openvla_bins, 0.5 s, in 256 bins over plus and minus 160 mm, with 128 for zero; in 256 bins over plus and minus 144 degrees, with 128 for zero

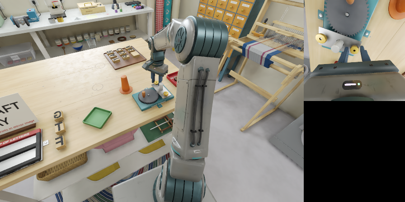R 27 -109 803, 1 69 73, -81 -42 41, 36. Base. Head -23 47. Camera 568, 0 -68 -73

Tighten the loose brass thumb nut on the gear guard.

128 128 128 128 123 123 0 128 128 128 128 128
